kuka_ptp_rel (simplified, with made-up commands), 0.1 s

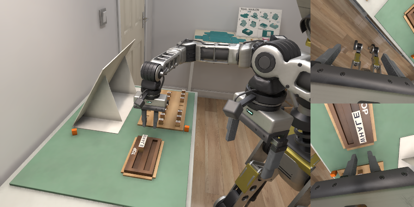R joints 80 50 -81 95 -97 91 -15, 473 -251 73, 1 0 -100, 87 -50 1, 29. L joints 109 40 -86 110 -70 99 -108, 381 135 237, 0 0 -100, 0 -100 0, 110. Torso joints 418. Base. Camera 703 431 570, -30 -82 -49, -95 32 3

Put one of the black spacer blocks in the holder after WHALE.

R: PTP_REL {A1 -0.62, A2 4.38, A3 0.35, A4 2.66, A5 0.33, A6 -0.41, A7 -1.68}
L: PTP_REL {A1 -0.02, A2 0.02, A3 -0.01, A4 -0.03, A5 -0.02, A6 0.00, A7 -0.05}
